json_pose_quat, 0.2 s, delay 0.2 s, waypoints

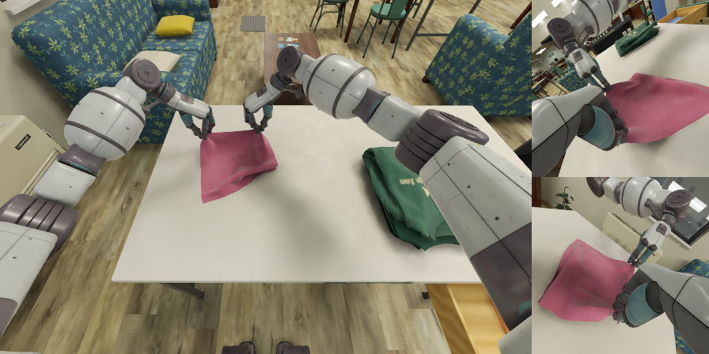R 809 27 873, -1 2 -100, -16 99 2, 0, tips 22 47 154, 31 64 155, 6 61 155. L 769 230 876, 1 -3 -100, -16 99 -3, 0, tips 21 -48 154, 30 -60 154, 6 -62 155. Base. Head 0 55. Camera 192 0 1426, 57 0 -82, 0 -100 0
{"right": {"position": [0.809, 0.027, 0.873], "rotation": [0.002, 0.079, -0.997, -0.008], "gripper": 0.000, "thumb": [0.022, 0.047, 0.154], "index": [0.031, 0.064, 0.155], "middle": [0.006, 0.061, 0.155]}, "left": {"position": [0.769, 0.230, 0.876], "rotation": [0.002, -0.080, 0.997, -0.014], "gripper": 0.000, "thumb": [0.021, -0.048, 0.154], "index": [0.030, -0.060, 0.154], "middle": [0.006, -0.062, 0.155]}, "base": [0.000, 0.000, 0.000], "head": [-0.001, 0.961]}

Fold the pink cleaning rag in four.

{"right": {"position": [0.789, 0.017, 0.943], "rotation": [0.003, 0.079, -0.997, -0.009], "thumb": [0.023, 0.068, 0.147], "index": [0.029, 0.050, 0.150], "middle": [0.007, 0.055, 0.151]}, "left": {"position": [0.759, 0.220, 0.946], "rotation": [0.000, -0.087, 0.996, -0.012], "thumb": [0.023, -0.067, 0.147], "index": [0.029, -0.050, 0.150], "middle": [0.006, -0.054, 0.152]}, "head": [-0.001, 0.959]}
